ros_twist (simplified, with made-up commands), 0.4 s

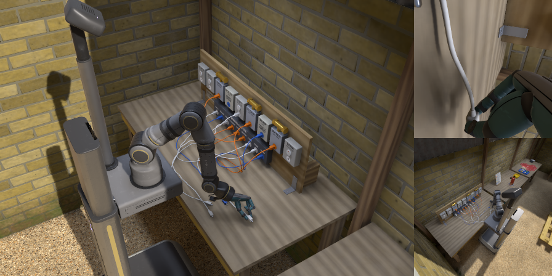R 368 -318 37, 2 -77 -64, 100 3 0, 5, tips 13 23 105, 14 45 106, 5 37 61. Base. Camera -302 -1164 1318, 38 68 -63, 87 -50 -1

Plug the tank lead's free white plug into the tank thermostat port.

twist: {linear: {x: -0.001, y: 0.000, z: 0.024}, angular: {x: 0.00, y: 0.00, z: 0.00}}
gripper: {position: 0.000}
thumb: {thumb_x: 0.001, thumb_y: 0.009, thumb_z: -0.001}
index: {index_x: 0.001, index_y: -0.009, index_z: 0.000}
middle: {middle_x: 0.000, middle_y: 0.000, middle_z: -0.006}
cmd_vel: {linear: {x: 0.000, y: 0.000}, angular: {z: 0.000}}
